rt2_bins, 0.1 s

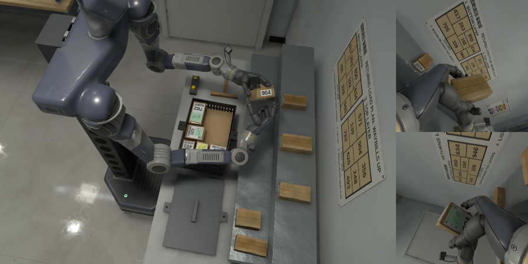R 573 51 339, -27 82 50, 93 35 -7, 96, tips 15 -9 124, 23 100 126, 6 103 126, -10 40 66, -21 39 60. L 559 87 332, 35 -91 21, -94 -35 6, 65, tips 15 -6 125, 24 -86 126, 6 -86 125, -10 -43 56, -22 -42 51. Base. Camera 448 -649 1312, -8 47 -88, 98 18 0

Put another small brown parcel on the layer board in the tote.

0 128 128 128 128 128 128 11 128 132 128 128 125 128 128 125 128 128 128 128 128 128 128 128 128 128 128 128 128 123 128 128 128 128 128 128 128 128 128 128 128 128 128 128 128 128 128 128
